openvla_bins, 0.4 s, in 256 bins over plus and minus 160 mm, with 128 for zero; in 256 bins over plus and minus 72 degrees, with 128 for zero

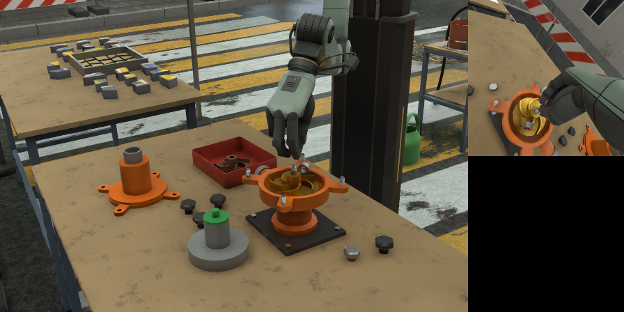R 132 -13 1149, 5 91 41, -57 37 -74, 0, tips 22 50 145, 30 69 148, 8 70 147, -13 51 68. Base. Camera 1440, -5 -91 -41

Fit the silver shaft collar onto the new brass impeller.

126 131 129 128 127 127 21 126 122 131 129 129 129 128 129 130 128 126 137 128 128 128
